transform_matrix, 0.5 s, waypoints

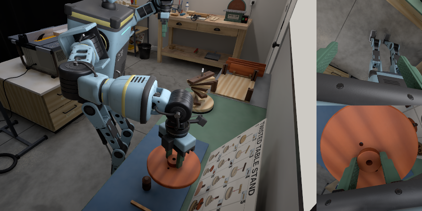R 432 -626 181, 0 -1 -100, 72 -70 1, 38. L 306 237 351, 1 0 -100, 0 -100 0, 110. Base. Camera 422 -1058 687, -9 82 -57, 99 13 3
right matrix: 0.697 0.717 0.003 0.432 0.717 -0.697 -0.007 -0.626 -0.003 0.007 -1.000 0.181; gripper: 0.038
left matrix: 1.000 0.000 0.006 0.306 0.000 -1.000 0.002 0.237 0.006 -0.002 -1.000 0.351; gripper: 0.110
base: 0.000 0.000 0.000

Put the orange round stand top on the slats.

right matrix: 0.703 0.711 0.004 0.489 0.711 -0.703 -0.005 -0.434 -0.001 0.006 -1.000 0.221; gripper: 0.029
left matrix: 1.000 0.000 0.007 0.305 0.000 -1.000 0.002 0.237 0.007 -0.002 -1.000 0.351
